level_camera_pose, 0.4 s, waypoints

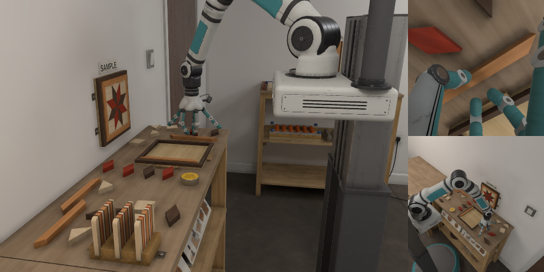R -51 420 1428, 0 100 0, -22 0 -98, 32, tips 0 -24 147, 111 -36 131, 14 20 146, -14 20 147, -109 -35 133. Base. Camera 465, 0 30 95, 100 0 0
R487605607500600500478500402032t500500500i500500500m500500500r500500500l500500500 B500500500

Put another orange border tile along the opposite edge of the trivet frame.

R487612607500600500477500403033i503499497r500501500l496499496
